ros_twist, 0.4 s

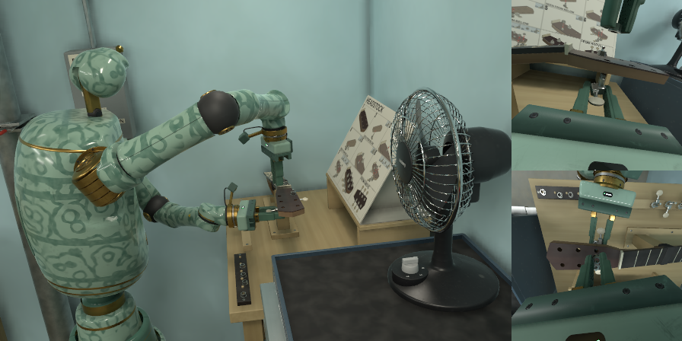R 533 -140 248, -1 -1 -100, -2 100 -1, 12. L 534 -138 148, 93 -37 2, -37 -93 0, 24. Base. Camera 123 -1350 735, 26 91 -33, 95 -30 -9

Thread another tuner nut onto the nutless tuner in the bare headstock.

right_twist: {linear: {x: 0.000, y: 0.000, z: 0.000}, angular: {x: 0.00, y: 0.00, z: 0.00}}
right_gripper: {position: 0.000}
left_twist: {linear: {x: -0.001, y: 0.001, z: 0.040}, angular: {x: 0.00, y: 0.00, z: 0.00}}
left_gripper: {position: 0.000}
cmd_vel: {linear: {x: 0.000, y: 0.000}, angular: {z: 0.000}}
